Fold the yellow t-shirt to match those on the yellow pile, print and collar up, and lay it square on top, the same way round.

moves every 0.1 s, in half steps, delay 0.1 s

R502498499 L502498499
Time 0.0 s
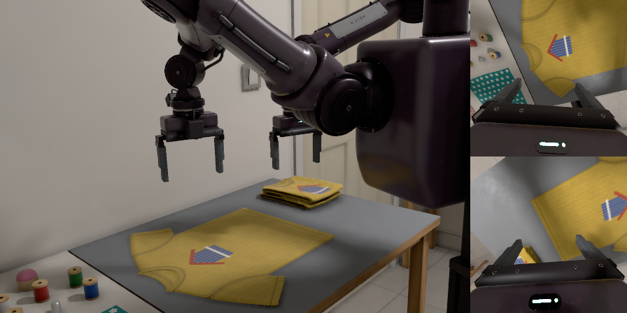C514 R536576535500600500408500460110e608477530 L474565482500600500592500540110e482477409

R504498499 L504498499
R506498499 B501500501
R508498500 L506498501 B501500503
R510500500500502500500 L507498504500502500500 B502501504
R513500499 L509498504500504500500 B502501505
R515498499500504500500 L509498504 B503501506
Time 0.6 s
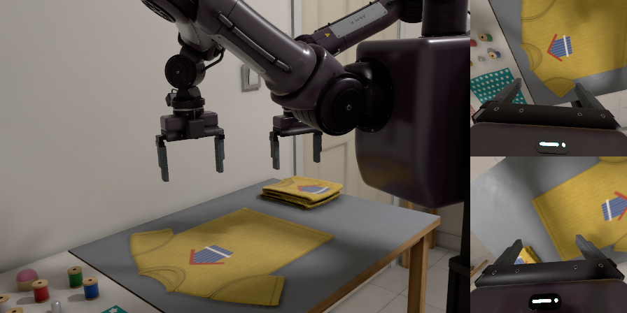C514 R536576535500600500408500460110e608477531 L475565482500600500592500540110e482477409

R516498500 L513498507500502500500 B503501508
R520498501500504500500 L515498508500504500500 B504501509
R523498499500504500500 L515500508500504500500 B504501510
R525500500500504502500 L516498510502504500500 B505502511
R525500500500506500500 L516498512502506500500 B505502512
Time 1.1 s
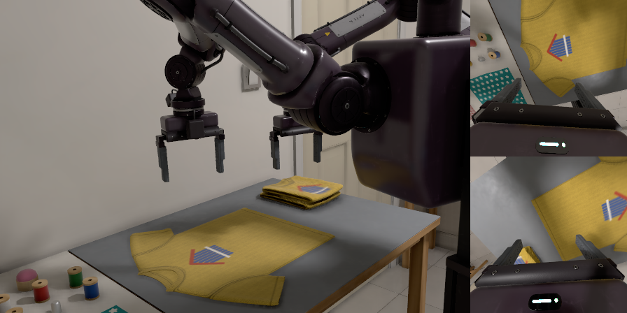C514 R536576535501600500408500461110e607476534 L475565482501600500592500540110e481476410

R527498500500506500500 L518498512500506500500 B506502513
R529498501500504500500 L520498513500506500500 B506502514
R533500502500506500500 L521498513500506500500 B506502515
R535500500500506500500 L521498513500506500500 B507502516
R535498500500506500500 L523498516500506500500 B507502516
